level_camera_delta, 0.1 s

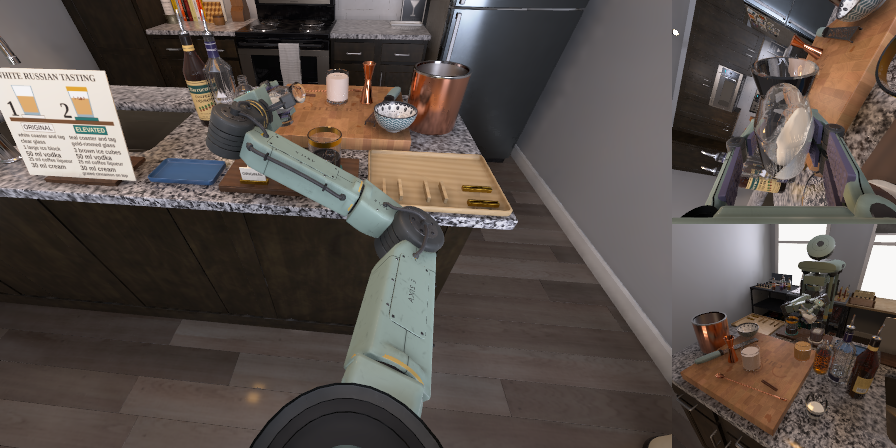R -138 248 674, 17 14 98, 37 91 -19, 54. Base. Head 5 45. Camera 428, 0 71 71, 100 0 0

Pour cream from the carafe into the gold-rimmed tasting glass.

R523505502508506514491 B500500500
